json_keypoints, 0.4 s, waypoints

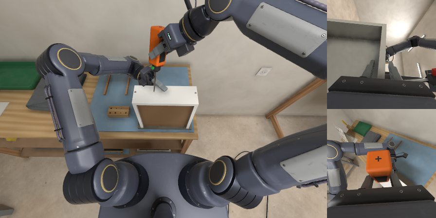R 410 16 454, 25 62 -74, 66 -67 -34, 42. L 393 -1 275, -71 -71 0, 0 0 100, 40. Base. Head 0 60. Camera 40 0 746, 50 0 -87, 0 -100 0
{"right": {"points": [380.1, -58.7, 542.6, 389.7, 36.5, 463.9, 430.7, -4.7, 443.3]}, "left": {"points": [478.3, 84.0, 275.4, 393.4, -0.9, 305.3, 393.3, -0.6, 244.8]}, "base": [0.0, 0.0, 0.000], "head": [0.002, 1.045]}

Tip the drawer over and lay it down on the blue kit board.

{"right": {"points": [381.9, -65.8, 540.6, 395.3, 26.4, 460.7, 428.2, -8.9, 442.2]}, "left": {"points": [478.3, 83.9, 274.9, 393.4, -0.9, 284.9, 393.4, -0.8, 264.4]}, "base": [0.0, -0.2, 0.000]}
